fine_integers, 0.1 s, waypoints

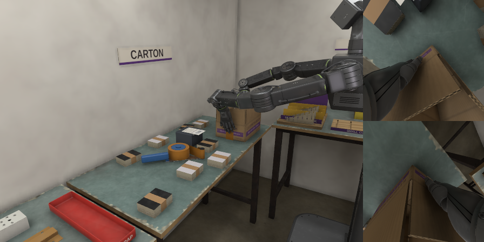R 616 -114 124, -8 96 -29, -31 -30 -90, 26, tips 46 87 62, 22 121 81, 4 130 84, -15 122 82, -33 103 71. L 606 78 125, -5 -96 -29, 13 -30 95, 25, tips 46 -87 62, 22 -120 81, 3 -129 84, -15 -121 82, -33 -103 72. Base. Camera 61 1308 531, 56 -77 -30, -81 -58 -4
61582,-11402,12384,-18550,2380,2941,2567,4644,8698,6215,2245,12077,8121,350,12975,8436,-1486,12206,8158,-3328,10327,7143,60557,7813,12462,18669,848,-1360,2453,4647,-8746,6242,2200,-12031,8137,330,-12887,8446,-1528,-12140,8206,-3335,-10338,7172,0,0,0

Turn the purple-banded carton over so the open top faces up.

61637,-10831,12406,-18255,2389,2864,1037,4601,8735,6226,2192,11760,8413,366,12128,9292,-1466,11871,8536,-3330,10293,7127,60524,7319,12424,18305,892,-1297,938,4669,-8805,6268,2241,-11855,8395,430,-12372,9068,-1569,-11813,8581,-3339,-10324,7083,-33,-20,-6
